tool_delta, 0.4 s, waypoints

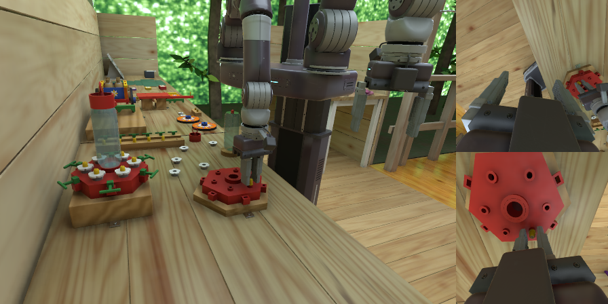R 74 334 660, 0 100 0, 87 0 49, 22. L 313 139 518, 0 100 -1, -98 0 21, 94. Base. Camera 405, 1 37 93, 100 -4 0

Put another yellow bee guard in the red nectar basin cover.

R518493476500500500500 L500500500 B500500500
